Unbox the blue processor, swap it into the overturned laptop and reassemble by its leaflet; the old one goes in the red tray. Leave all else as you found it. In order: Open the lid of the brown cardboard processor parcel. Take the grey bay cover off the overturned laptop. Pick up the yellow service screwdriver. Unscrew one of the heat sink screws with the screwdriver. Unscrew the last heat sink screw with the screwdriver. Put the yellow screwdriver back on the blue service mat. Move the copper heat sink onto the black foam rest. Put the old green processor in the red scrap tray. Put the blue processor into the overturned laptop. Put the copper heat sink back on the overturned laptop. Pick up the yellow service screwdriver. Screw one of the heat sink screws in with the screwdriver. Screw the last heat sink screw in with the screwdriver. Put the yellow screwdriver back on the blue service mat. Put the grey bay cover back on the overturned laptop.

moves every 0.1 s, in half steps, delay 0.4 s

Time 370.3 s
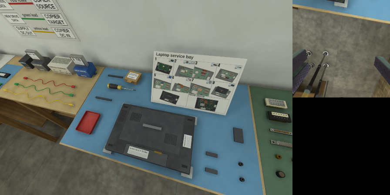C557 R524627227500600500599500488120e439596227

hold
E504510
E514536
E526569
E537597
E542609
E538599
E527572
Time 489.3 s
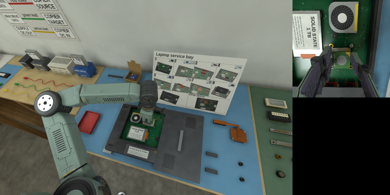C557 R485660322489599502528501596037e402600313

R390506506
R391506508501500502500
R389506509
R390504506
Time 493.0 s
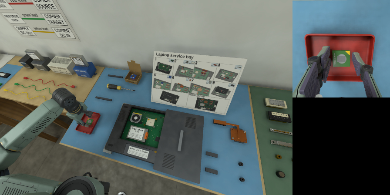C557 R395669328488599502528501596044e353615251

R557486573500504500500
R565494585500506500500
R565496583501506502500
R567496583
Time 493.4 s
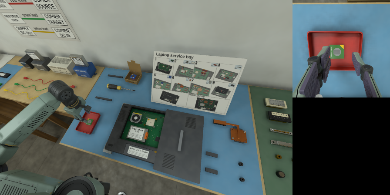C557 R399660334488599502528501596044e356610258

R567496585502504499500
R565496583502506499500
R565496583502506499500
R565496583502506499500
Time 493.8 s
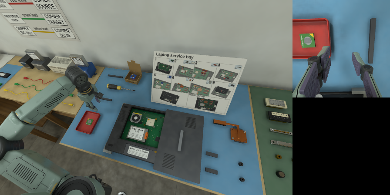C557 R414658352488599502532502595044e365607280

R563496584503504501500
R563496584503504501500
R565494585502506499500
R565496583502506499500
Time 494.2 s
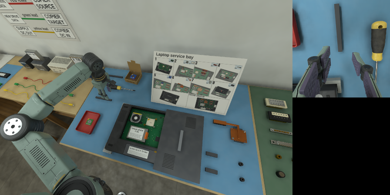C557 R428657370489599502536502593044e379607299

R565496583503504501500
R562498580503504501500
R558498575503504501500
R544498559503504501500
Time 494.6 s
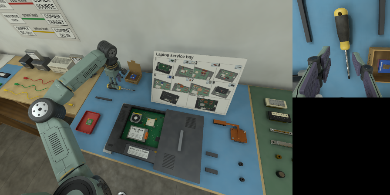C557 R442656388489599502539502592044e397608313

R531498542
R515500525504502501500
hold
hold
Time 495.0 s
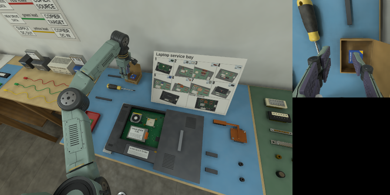C557 R454655403488599502541503591044e420610323

hold
R505518509500498500500
R510536516499496498500
R508546512
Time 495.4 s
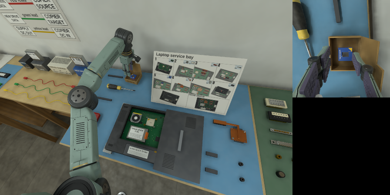C557 R456655406488599504542501591044e424610324

R502542506
R501532502
R500522500
R500512500
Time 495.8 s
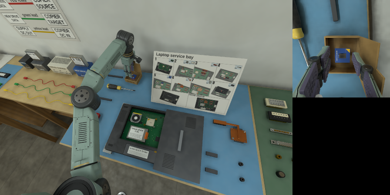C557 R458662408489599503540501591044e426614325

hold
hold
R500498500500500500491
hold
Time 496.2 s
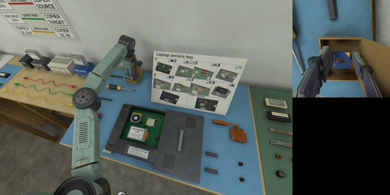C557 R458667409489599504541501591044e425616326

hold
hold
hold
hold
hold
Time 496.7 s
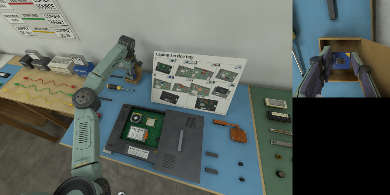C557 R458667409489599504540501591036e425616326

R500500500500500500507
hold
hold
hold
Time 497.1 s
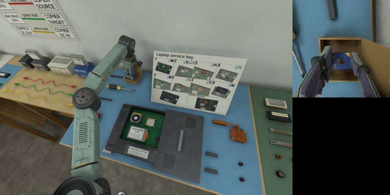C557 R458667409489599504540501591036e425616326

hold
hold
R502502499500498500500
R502504499
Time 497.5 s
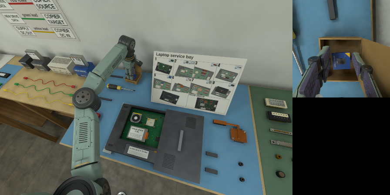C557 R458667409489599504540501591043e425616326

R502502499500498500500
hold
hold
R500500500500500500492
hold
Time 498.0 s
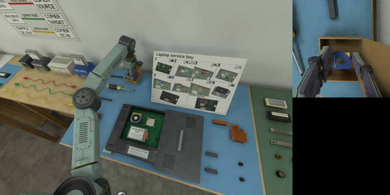C557 R458667409489599503539501592043e425616326

hold
hold
R500500500500500500497
hold
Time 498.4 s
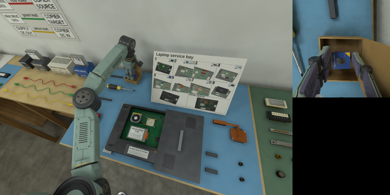C557 R458667409489599503539501592037e425616326

hold
R500498500
R500496500
R500492500
